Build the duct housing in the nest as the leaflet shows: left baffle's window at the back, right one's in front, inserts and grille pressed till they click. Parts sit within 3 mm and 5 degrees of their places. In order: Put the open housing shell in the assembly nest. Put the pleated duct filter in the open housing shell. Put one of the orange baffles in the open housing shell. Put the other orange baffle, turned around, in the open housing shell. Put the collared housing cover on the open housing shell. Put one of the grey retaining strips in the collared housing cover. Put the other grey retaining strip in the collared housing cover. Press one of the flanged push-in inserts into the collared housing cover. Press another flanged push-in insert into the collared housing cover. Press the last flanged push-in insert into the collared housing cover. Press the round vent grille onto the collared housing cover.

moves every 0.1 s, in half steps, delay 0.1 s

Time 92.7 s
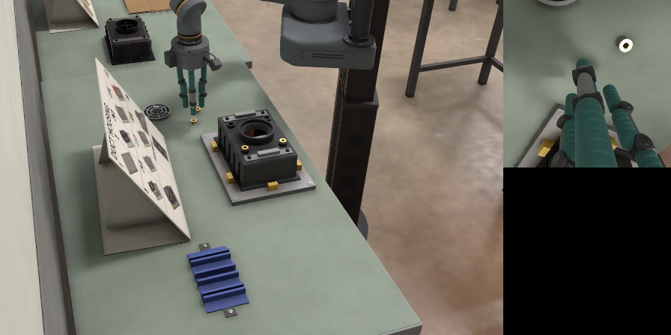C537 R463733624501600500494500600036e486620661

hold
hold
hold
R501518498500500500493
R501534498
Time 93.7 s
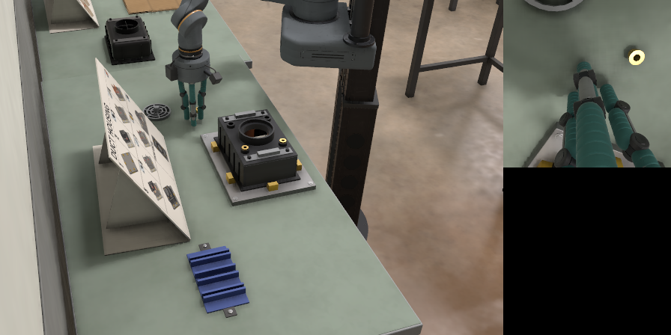C537 R464741624501600500494500600029e485624659

R500500500500500500478
R500500500
hold
hold
hold
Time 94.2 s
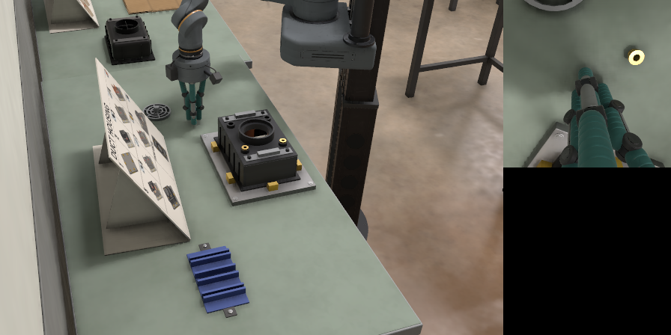C537 R464741624501600500494500600016e485624659

hold
hold
hold
hold
hold
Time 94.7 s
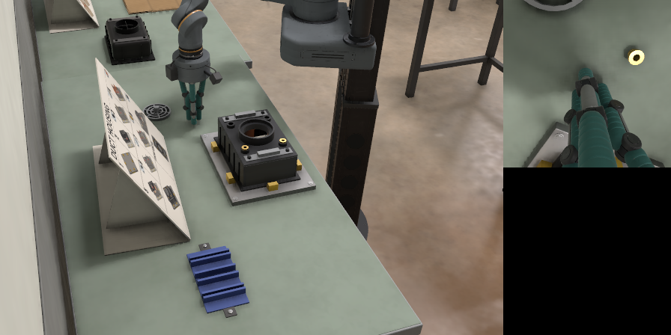C537 R464741624501600500494500600015e485624659

R500488500
R501472498
R507446490
R517426479
R530418460
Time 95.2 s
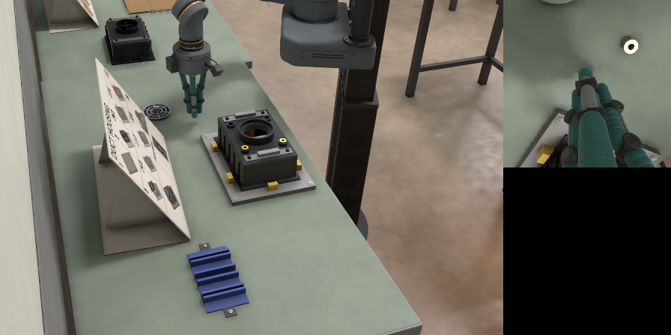C537 R465730621501600500494500600015e488618661

R542422444
R551430431
R555440424
R558448421
R560458420e528508454
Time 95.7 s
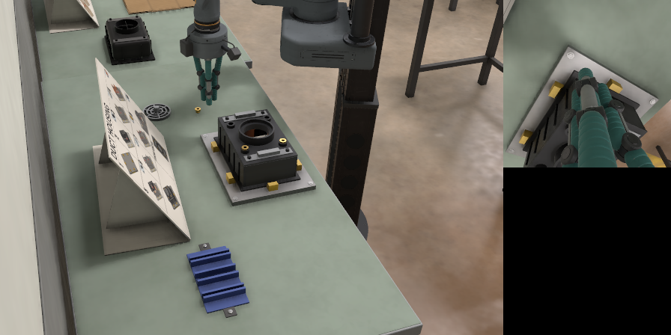C537 R477713606501600500494500600015e495612656

R558476421e527512449
R553494431e522516448
R536512450
R518524476498500501500
R506518492
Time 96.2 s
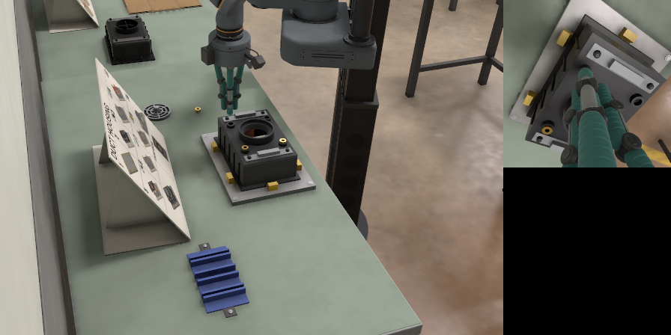C537 R490712588500600501494499600015e501616642

hold
hold
R500514500499500498500
R500526500498500499500
R499526502498500499500
